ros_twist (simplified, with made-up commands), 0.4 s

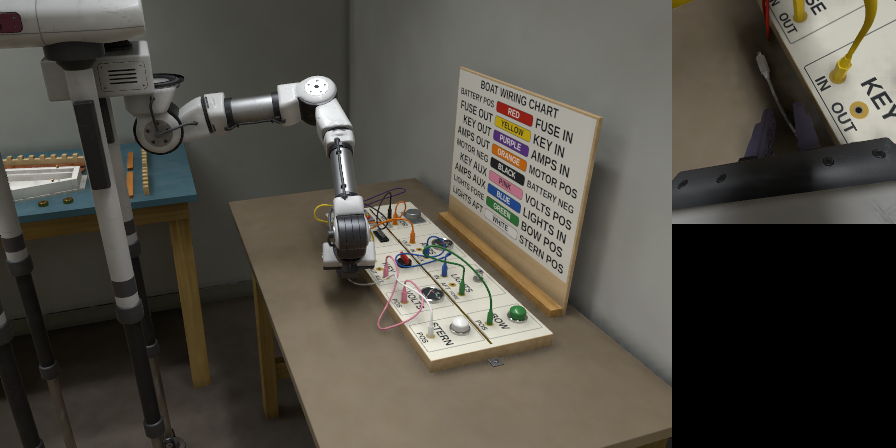R 604 -237 22, 17 62 -76, 96 -26 0, 23. Base. Camera 234 -1336 700, 27 86 -43, 95 -30 -1

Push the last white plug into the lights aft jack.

twist: {linear: {x: 0.000, y: 0.000, z: -0.017}, angular: {x: 0.00, y: 0.00, z: 0.00}}
gripper: {position: 0.023}
cmd_vel: {linear: {x: 0.000, y: 0.000}, angular: {z: 0.000}}
